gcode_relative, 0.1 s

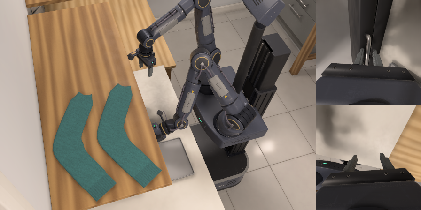R 407 -215 173, 0 1 -100, 35 -94 -1, 69. L 535 122 61, 91 0 -41, -41 -1 -91, 25. Base. Camera 725 866 1466, -20 -54 -82, -95 30 3

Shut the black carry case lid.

T2 G91 G1 X-2.8 Y-0.8 Z0.7 A0.0 B0.0 C0.0 S25.9
